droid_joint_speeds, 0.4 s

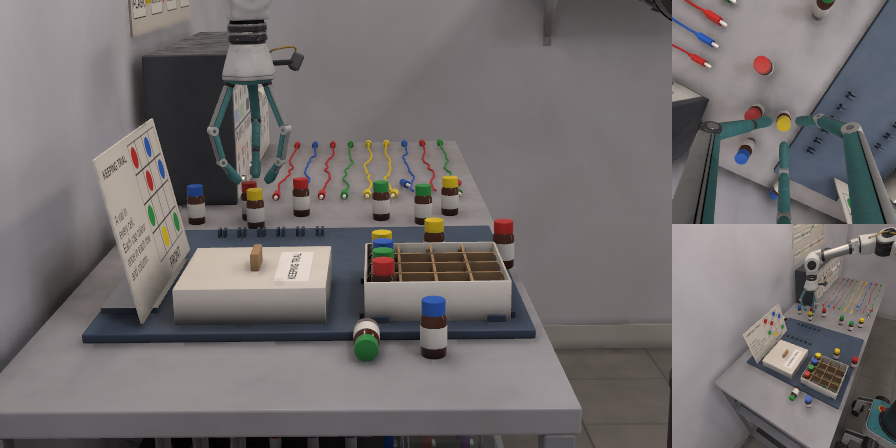R joints 111 28 -123 61 -65 76 112, 693 -180 86, 0 0 -100, -6 100 0, 41, tips 0 -27 199, 23 13 199, -24 13 199. Torso joints 286. Base. Camera 411 1347 403, 10 -96 -25, -100 -9 -2

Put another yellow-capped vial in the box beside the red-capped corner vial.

[-0.07, 0.00, -0.01, 0.00, -0.03, -0.07, 0.01, 0.84, 0.000, 0.014, 0.000, -0.013, -0.007, 0.000, 0.013, -0.007, 0.000, 0.000, 0.000, 0.000, 0.000]
